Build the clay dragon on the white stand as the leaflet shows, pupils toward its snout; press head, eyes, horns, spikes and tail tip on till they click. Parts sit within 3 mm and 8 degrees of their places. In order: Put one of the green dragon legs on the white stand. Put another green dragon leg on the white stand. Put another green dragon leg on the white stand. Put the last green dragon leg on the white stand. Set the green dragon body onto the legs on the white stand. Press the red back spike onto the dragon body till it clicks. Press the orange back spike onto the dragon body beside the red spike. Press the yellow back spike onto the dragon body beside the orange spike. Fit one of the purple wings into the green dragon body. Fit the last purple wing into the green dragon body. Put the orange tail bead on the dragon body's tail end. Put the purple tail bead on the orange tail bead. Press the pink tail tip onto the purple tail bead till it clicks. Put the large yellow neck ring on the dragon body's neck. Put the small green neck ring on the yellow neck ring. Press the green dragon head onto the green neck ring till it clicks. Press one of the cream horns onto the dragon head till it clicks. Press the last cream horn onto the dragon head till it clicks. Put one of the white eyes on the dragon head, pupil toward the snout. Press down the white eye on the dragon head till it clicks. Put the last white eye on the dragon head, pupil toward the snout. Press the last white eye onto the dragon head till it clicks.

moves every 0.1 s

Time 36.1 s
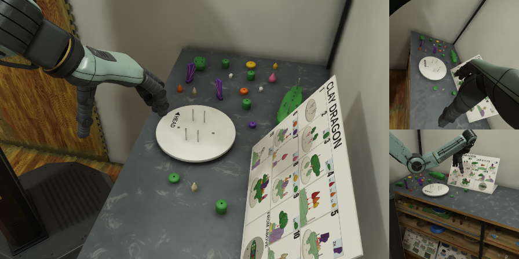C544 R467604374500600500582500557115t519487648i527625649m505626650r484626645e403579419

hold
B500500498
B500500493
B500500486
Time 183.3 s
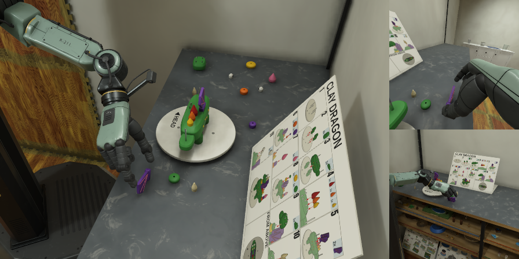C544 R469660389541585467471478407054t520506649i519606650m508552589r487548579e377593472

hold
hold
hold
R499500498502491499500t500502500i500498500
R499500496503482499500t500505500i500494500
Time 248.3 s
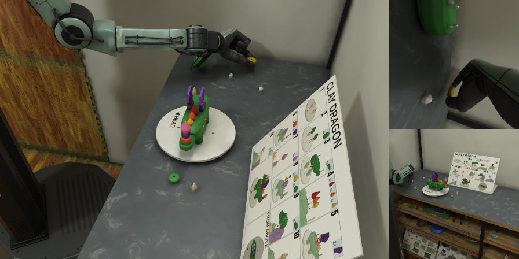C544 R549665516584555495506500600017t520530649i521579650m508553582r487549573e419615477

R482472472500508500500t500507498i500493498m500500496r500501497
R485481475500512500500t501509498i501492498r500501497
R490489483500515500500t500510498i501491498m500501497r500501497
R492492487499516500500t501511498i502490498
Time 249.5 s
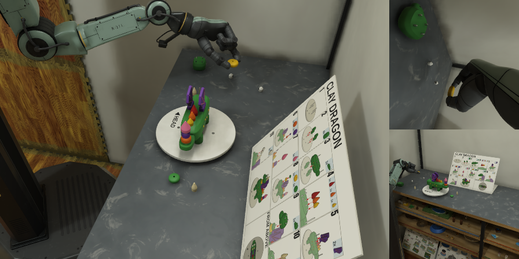C544 R529647483558555440572500569016t520531648i521579650m508554576r486552567e393622475

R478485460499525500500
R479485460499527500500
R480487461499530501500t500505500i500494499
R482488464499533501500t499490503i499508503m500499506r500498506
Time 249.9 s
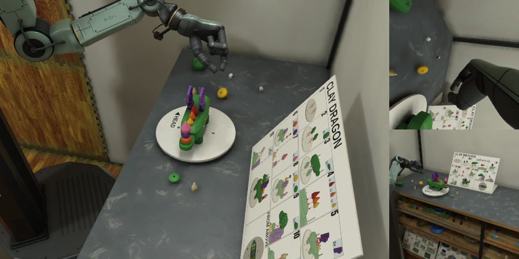C544 R518640464530555422593499535000t521543646i522566647m508554576r486552567e392622475

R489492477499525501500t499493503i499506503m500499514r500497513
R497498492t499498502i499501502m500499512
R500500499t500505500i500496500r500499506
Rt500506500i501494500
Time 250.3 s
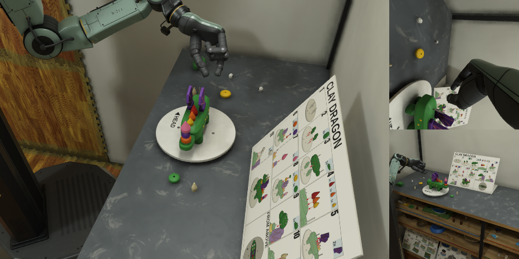C544 R514638458512555417599500514003t520538649i521569650m508552589r487549580e397622476

R500500500500500500500t500506500i501495500
Rt499498500i499506500
Rt500493500i499511499
Rt500489500i498514500
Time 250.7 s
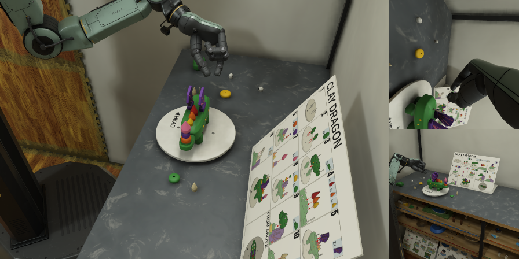C544 R514638458512555417599500514004t519539649i521572650m508552589r487548580e397622476

Rt500488500i498513500
Rt500489500i499512500
Rt500492500i499508500
hold
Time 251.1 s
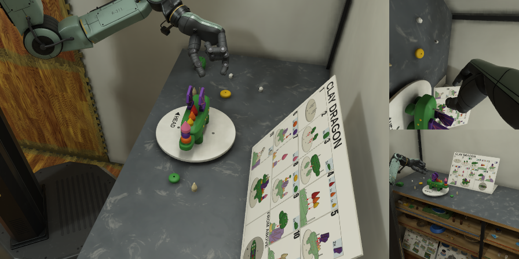C544 R514638458512555417599500514025t519526649i520587650m508552589r487548580e397622476

hold
hold
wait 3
R505507509500499500500
R510515519500497500500
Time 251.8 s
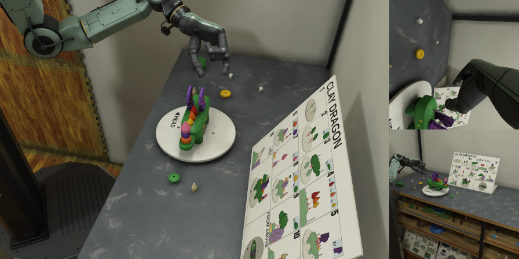C544 R515639459512555418599500515027t519524649i520588650m508552589r487548580e398621477

R516522529500496500500
R519528534500496500500
R519533534500495500500
R516535530500495499500
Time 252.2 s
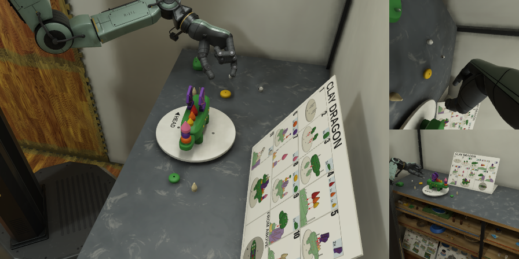C544 R523652473517554418598500521027t519524649i519588650m508552589r487548580e404620481

R510531519500496499500
R504525509
R501514502
hold
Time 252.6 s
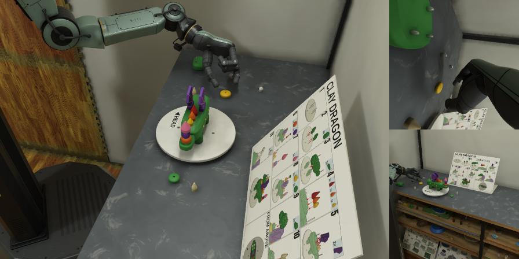C544 R526662478520554418597500524027t519524649i519588650m508552589r487548580e407619483

R500500500
hold
R500501500
R500506500
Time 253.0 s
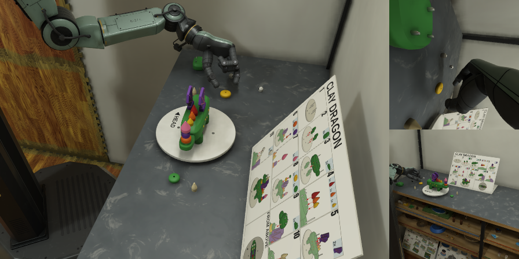C544 R526663478521554419597500524027t519524649i519588650m508552589r487548580e407619483

R500512499
R501515500500500501500
R501516500
R500514500
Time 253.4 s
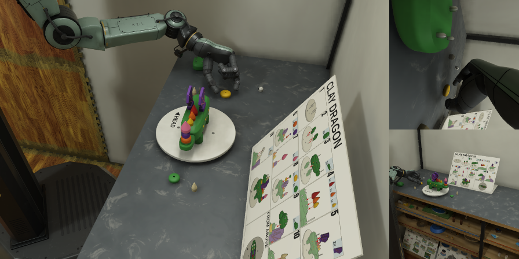C544 R526669478520554418597501524027t519524649i519588650m508552589r487548580e408618483

R499510500
R500506500
R500504500
R500503500
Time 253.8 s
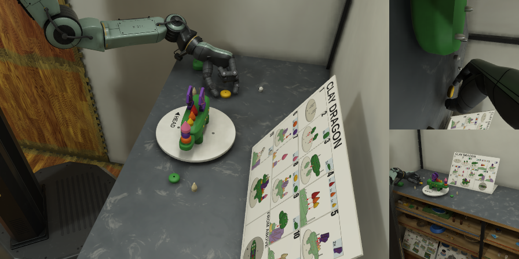C544 R526672478520554418597501524027t519524649i519588650m508552589r487548580e409618484

R500502500
hold
hold
R500500500
R500501500
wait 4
R500500500t500503500i500497500
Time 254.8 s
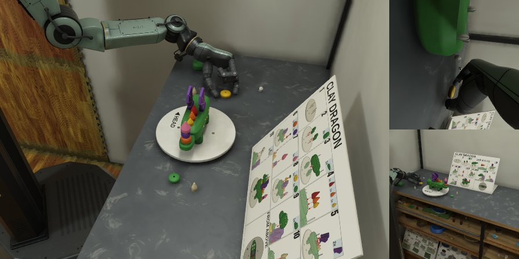C544 R526673478520554418597500524027t519524649i519588650m508552589r487548580e409618484

R500499500t501506500i501494500
Ri501494500
Rt500505500i501494500
Rt500504500i501494500
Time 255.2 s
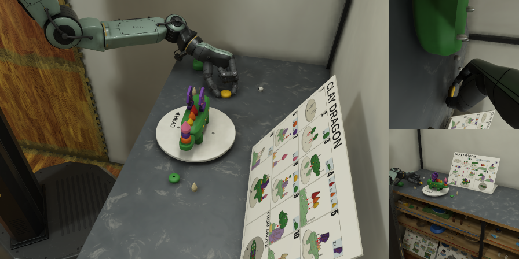C544 R526672478520554419597500524018t520530649i520582650m508552589r487548580e409618484

Rt500504500i501494500
Rt500502499i500496499
Rt501507498i501492497m500500497r500500497
R500497500t501511498i501489497m500500496r500500496
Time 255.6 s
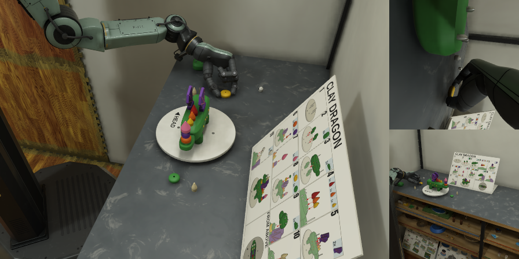C544 R526672478520554419597501524016t520531648i521580650m508552588r487548578e409618484

R500492500t500507499i500494499
R500484500t500505499i500496499m500500496r500500496
R500475499m500500496
R499464498500501500500m500500496r500500497
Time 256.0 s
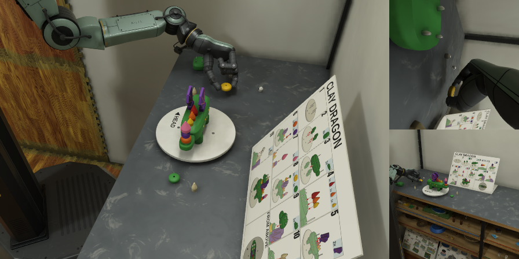C544 R526663478520555419597500524017t520531649i520580650m508553583r487548573e407619483

R497456495m500500496r500501497
R494454489500502500500i501495499
R491456483500504500500t501507499i501493499m500501497r500501498
R487463475500508500500t501509498i501492498m500501497r500501498
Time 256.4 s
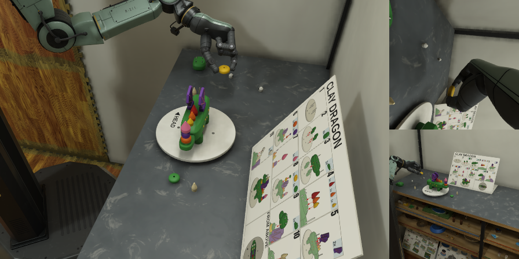C544 R523644472517555418598500520017t520531649i520580650m508553578r487550570e405620481

R483471468499513500500t501510498i501491498r500501498
R480480463499515500500t501511498i502490498r500501498
R479486460499515500500t501512497i502489497m500500499r500501498
R479490459499516500500
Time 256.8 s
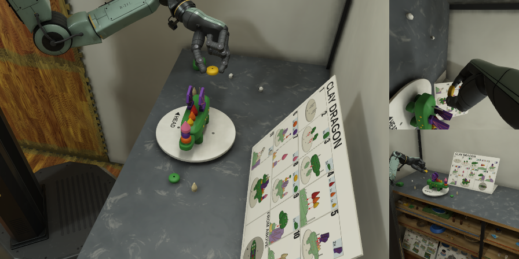C544 R513635456499555417600500499016t520531648i521579650m508554576r487551568e403620479

R480494461499516501500t500513497i501488497
R484501470499511501500t501513497
R489506481499506500500
R494505491499503500500t501511498i501490498
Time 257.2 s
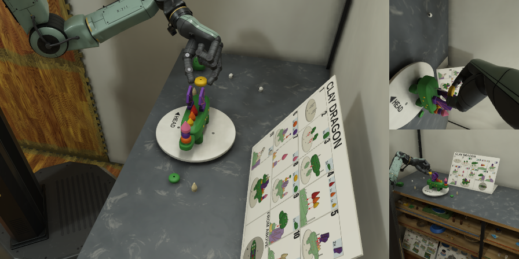C544 R506636445488555417599500485016t520531648i520580650m508554576r487551567e401621476

Rt501507499i501494499r500501500
Rt501505499i501495499m500500501r500500501
R501500500
Rt500506499m500500502r500499502
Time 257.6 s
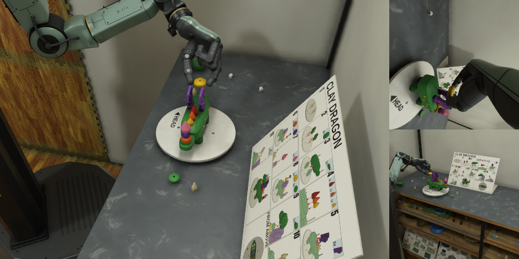C544 R506636444487555417599500485017t520531649i520580650m508554577r487551568e401621476

hold
hold
R499501499500501500500
R499502498
hold
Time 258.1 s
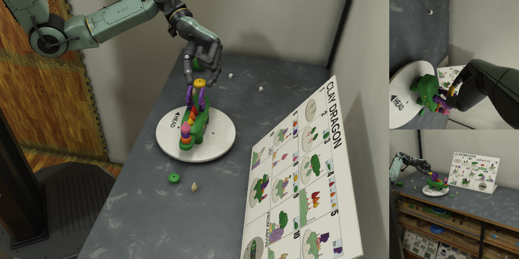C544 R506636444486555417599500484017t520531649i521580650m508554578r487551569e401621476

R500502500
R500504500
R500506500
R500506500
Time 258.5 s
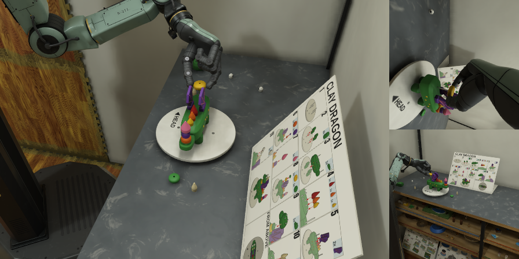C544 R506638444486555417599500484017t520531649i521580650m508554578r487551569e401621476

R500505500
hold
hold
hold
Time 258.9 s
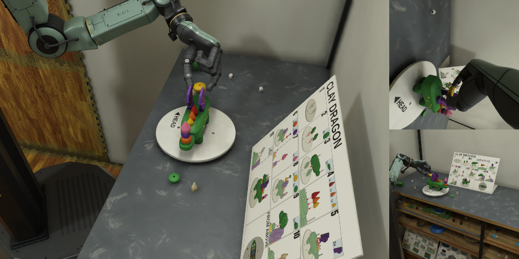C544 R506639444486554417599500484017t520531649i521580650m508554578r487551569e401621476

R500507500
R500515500
R500517500
R500516500
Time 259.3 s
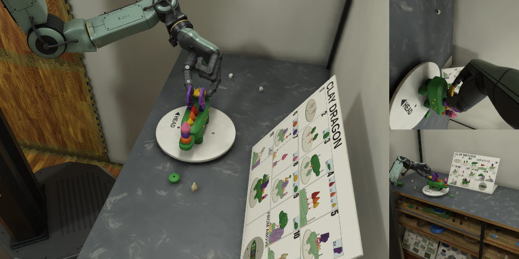C544 R506645444486554417599500484017t520531649i521580650m508554578r487551569e400621476

R500511500
R500505500
R500501500
hold
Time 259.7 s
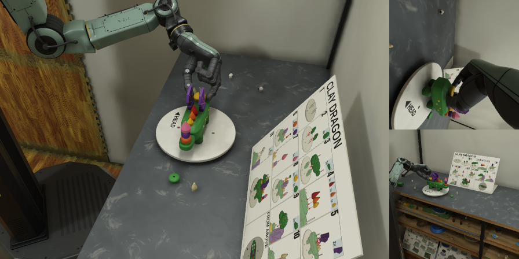C544 R506648444486554417599500484017t520531649i521580650m508554578r487551569e400621476

R500500500
hold
Rt501505499i500496499
Rt500502500i500499500
Rt500499500i500501500
hold
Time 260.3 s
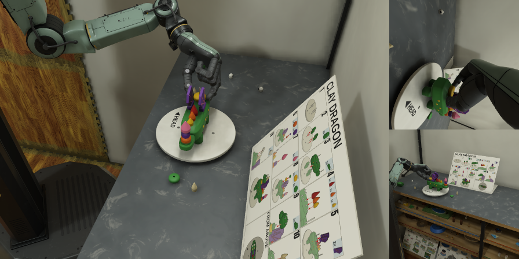C544 R506648444486555417599500484018t520530649i520581650m508554578r487551569e400621476

Rt500499500i500501500
Rt500499500i500501500
Rt500497500i500503500
Rt500494500i499506500m500499503r500499503
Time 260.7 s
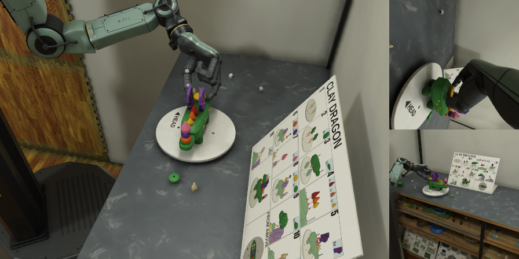C544 R506648444486555417599500484021t519528649i520583650m508554578r487551569e400621476

Rt500495500m500499506r500499506
Rm500500507r500499507
Rm500500507r500499506
Rr500499504
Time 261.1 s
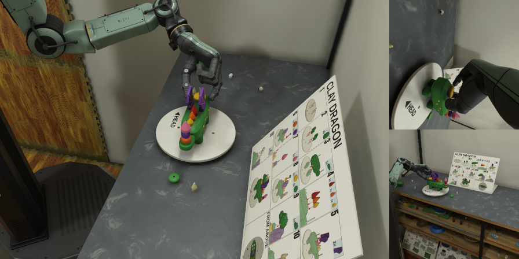C544 R506648444486555417599500484028t519524649i519588650m508553586r487549577e400621476

hold
Rm499500502
Rt500501500r500500501
hold
R500498500
R500488500500498500500
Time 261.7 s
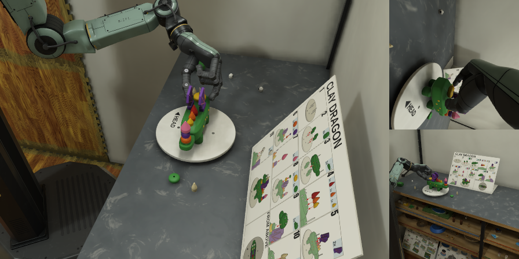C544 R506647444486554417599500484027t519524649i520588650m508552589r487548580e400621476

R500476500500497500500
R500464497500496500500
R501457492500494500500
R502461482500487500500
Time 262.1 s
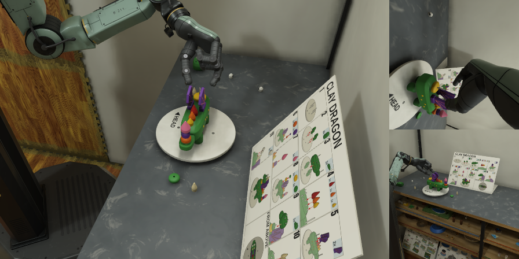C544 R506633442493555417600500491027t519524649i520588650m508552589r487549580e399621475

R503470472500481500500
R503483468500480500500
R503494468500482499500
R502500469500483499500
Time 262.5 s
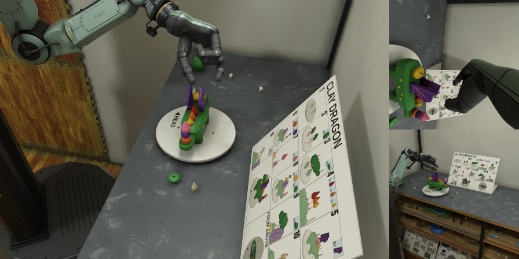C544 R508624429517555418598500520027t519524649i520588650m508552589r487549580e391623471

R500501472499484500500
R497501475499484500500
R495501476500485500500
R494501476500486499500
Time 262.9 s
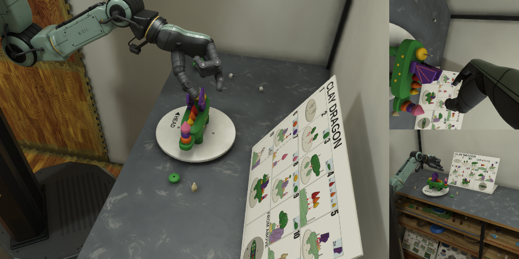C544 R508624418536555424590501543027t519524649i520588650m508552589r487549580e386623469

R493501476500486500500
R490501477500485500500
R488500479500485500500
R487500479500485500500
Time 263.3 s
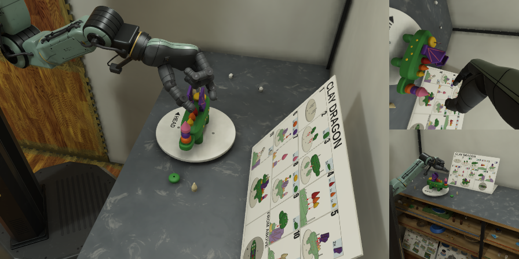C544 R504625409552554434578500562027t519524649i520588650m508552589r487549580e386623467

R487501479501485500500
R482503478501483501500
R477503477500480501500
R475505477500479500500
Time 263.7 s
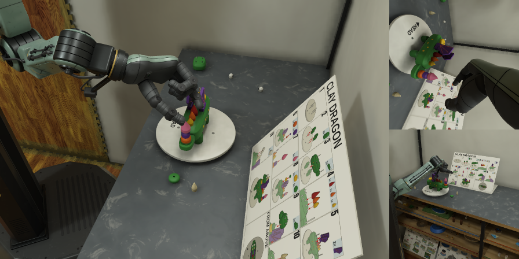C544 R497625400568554451558500581027t519524649i520588650m508552589r487549580e389622460

R477519479500480501500
R480536483500481501500
R486547489501486501500
R492550494501492502500
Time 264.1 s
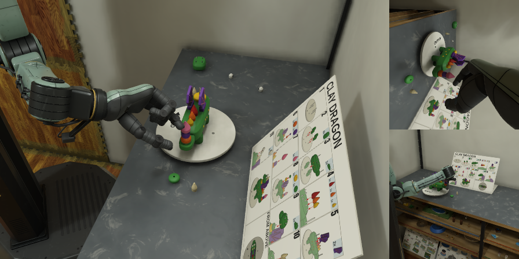C544 R488639393580553471534499594027t519524649i520588650m508552589r487549580e391621451

R496549498500495502500
R497547499500496501500
R498538499500497501500
R499527499500498501500
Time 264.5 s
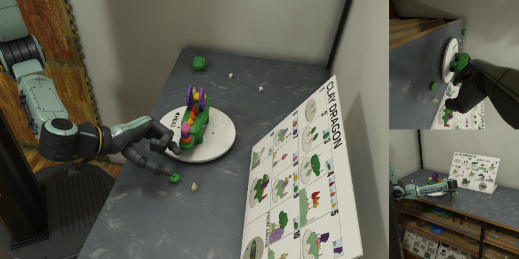C544 R487658392581554477527499596027t519524649i520588650m508552589r487549580e392620449

R499515500
hold
R500500501
hold
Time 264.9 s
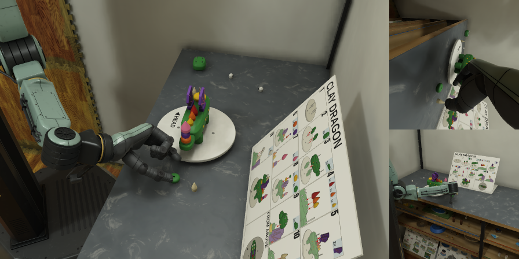C544 R487662392581554478527499596027t519524649i520588650m508552589r487549580e392620448

Rt500502500i500498500
R500506500t500503500i500497500
R501512500t501507499i501493499m500500498r500500498
R501515500499500500500t500501500i500499500m501500500r500499500
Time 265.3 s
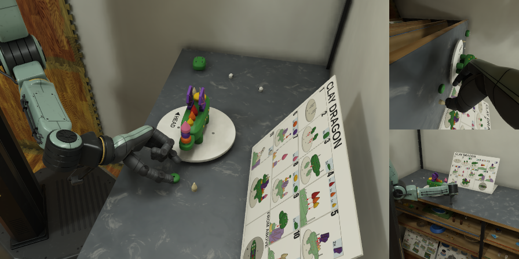C544 R487665392581554478527499596022t520528649i520585650m508552589r487549579e392620448

R500515500m500500501r500500501
R499513501i499502500r500500501
R500510500500500501500
R500507500
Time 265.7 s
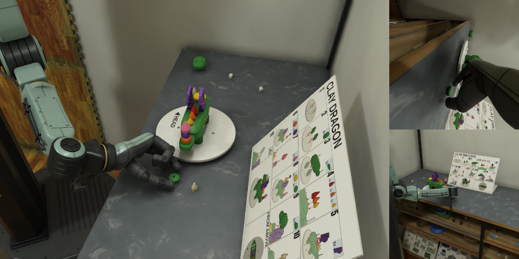C544 R487671392581555478527500596023t520527649i520586650m508552590r487548580e393620447

R500505500
hold
R500502500
hold
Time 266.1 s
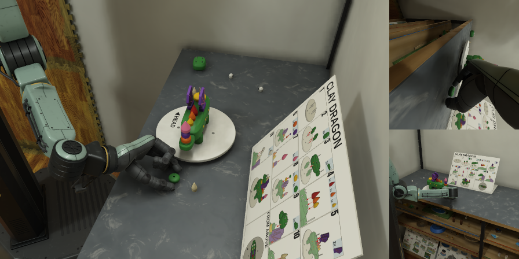C544 R487673392581555478527500596023t519527649i520586650m508552590r487548580e393619447

hold
Rt501502500
Rt501506500i501496500
R500500500
Rt500506500
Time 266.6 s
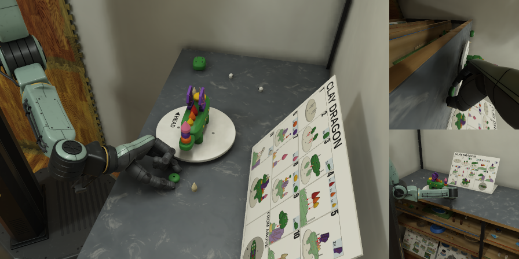C544 R487672392581555478527500596017t519532649i520584650m508552590r487548580e393619447

R500500500t500505500i500496500
Rt500504500i500496500
Rt500504500i500495500
Rt500505500i500495500
Rt500501499i500498499
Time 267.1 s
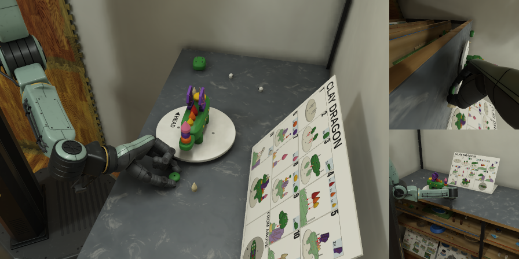C544 R487672392581555478527500596011t519537649i520581650m508552590r487548580e393619447

Rt501505498i501494498m500500498r500500498
Rt501507498i501492498m500500496r500500496
Rt501505499i501495499
Rm500500496r500500496
Rm500500496r500500497
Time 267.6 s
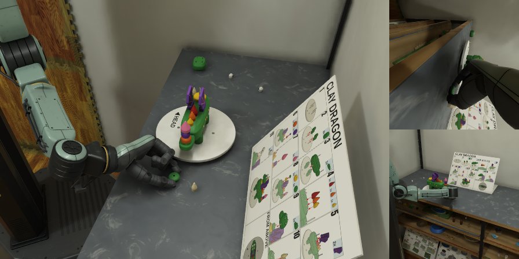C544 R487672392581555478527500596010t520537649i520581650m508552585r487548576e393619447

Rm500500496r500500497
Rm500500496r500501497
hold
hold
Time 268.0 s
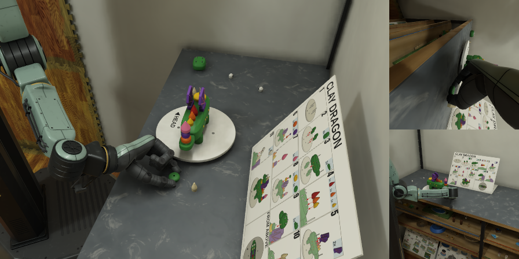C544 R487672392581555478527500596010t520537649i520581650m508552580r487549571e393619447

Rm500501499r500501498
R500497500
R500492500
R500482500
R500472501
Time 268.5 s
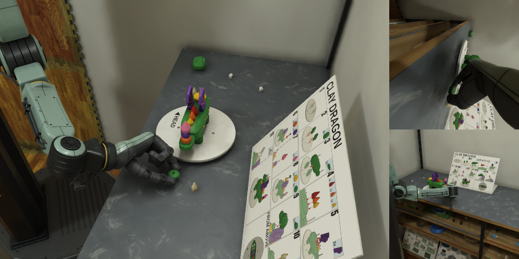C544 R487668392580555478527500596011t520537649i521581650m508553579r487550570e392620448

R500460500t500506499i500494499
R501451500t500507498i500493499m500500499r500501499
R502448501t501508498i501492499m500500498
R505449503500501499500t501509498i502490498m500501498r500501499
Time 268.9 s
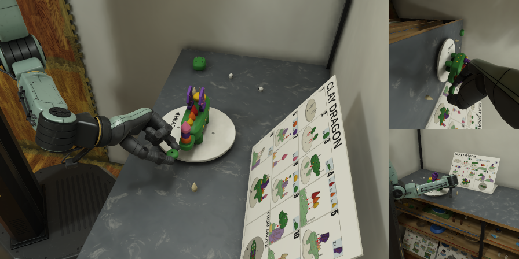C544 R487648393580555477527501596010t520538648i520581650m508553578r487551569e392620449

R513454509500508499500t501510497i502489497m500501498r500501499
R523461517500517500500t501512497i502488497
R527475524500521500500
R527487526500522499500i501489497r500500499
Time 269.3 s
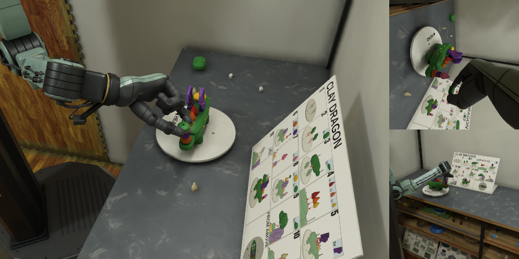C544 R495632398573556460547501588010t520537649i521580650m508554576r487552568e391621456

R526494526500522498500
R521495524499520498500
R515496522499517498500
R511497521500515499500
